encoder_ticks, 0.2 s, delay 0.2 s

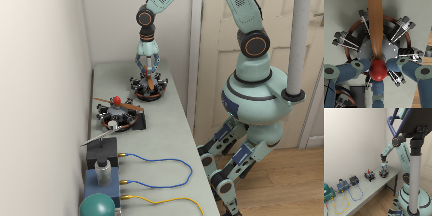R joints 22 14 115 5 43 -164, 374 -158 923, -1 0 -100, -75 66 1, 29, tips 0 -22 146, 19 11 146, -20 12 147. Torso joints 230. Base. Camera 762 1075 1618, -28 -77 -57, -94 35 0
2301,2202,3357,2106,2536,180,29,0,-22,146,19,11,146,-20,12,147,230,0,0,2048

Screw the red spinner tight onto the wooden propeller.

2300,2205,3358,2108,2533,409,25,0,-20,146,17,10,146,-19,11,146,230,0,0,2048
